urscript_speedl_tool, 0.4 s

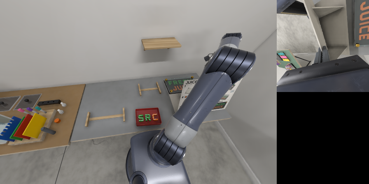R 491 425 429, 5 93 -36, -14 36 92, 3. Base. Head -8 52. Camera 749, 0 79 61, 100 0 0

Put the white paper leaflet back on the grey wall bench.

speedl(in_tool([-0.032, 0.069, 0.095, 0.31, 0.00, 0.00]), a=5)
rq_move(255)
set_base([0.000, 0.000, 0.000])
set_head([0.00, 0.00])
